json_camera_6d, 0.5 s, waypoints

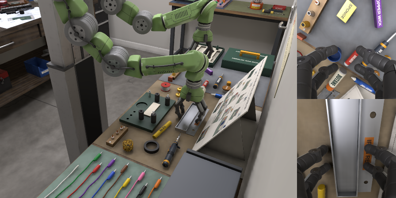R 178 69 1108, 0 83 56, 88 27 -39, 61, tips 18 -39 147, 18 39 147, -18 39 147, -18 -39 147. L 263 -212 1317, -1 83 56, 99 -7 12, 30, tips 18 23 147, 18 -23 147, -18 -23 147, -18 23 146. Base. Camera 1551, 1 -83 -56
{"right": {"position": [0.178, 0.069, 1.108], "rotation": [0.473, -0.494, 0.730, 0.881, 0.265, -0.391], "gripper": 0.061, "thumb": [0.018, -0.039, 0.147], "index": [0.018, 0.039, 0.147], "middle": [-0.018, 0.039, 0.147], "ring": [-0.018, -0.039, 0.147]}, "left": {"position": [0.263, -0.212, 1.317], "rotation": [-0.141, -0.552, 0.822, 0.990, -0.072, 0.122], "gripper": 0.030, "thumb": [0.018, 0.023, 0.147], "index": [0.018, -0.023, 0.147], "middle": [-0.018, -0.023, 0.147], "ring": [-0.018, 0.023, 0.146]}, "base": [0.000, 0.000, 0.000]}

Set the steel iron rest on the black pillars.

{"right": {"position": [0.177, 0.071, 1.109], "rotation": [0.472, -0.493, 0.731, 0.882, 0.271, -0.387], "gripper": 0.046, "thumb": [0.018, -0.030, 0.147], "index": [0.018, 0.031, 0.147], "middle": [-0.018, 0.032, 0.147], "ring": [-0.018, -0.030, 0.147]}, "left": {"position": [0.263, -0.212, 1.317], "rotation": [-0.141, -0.552, 0.822, 0.990, -0.072, 0.122], "gripper": 0.030, "thumb": [0.018, 0.023, 0.147], "index": [0.018, -0.023, 0.147], "middle": [-0.018, -0.022, 0.146], "ring": [-0.018, 0.023, 0.146]}, "base": [0.000, 0.000, 0.000]}
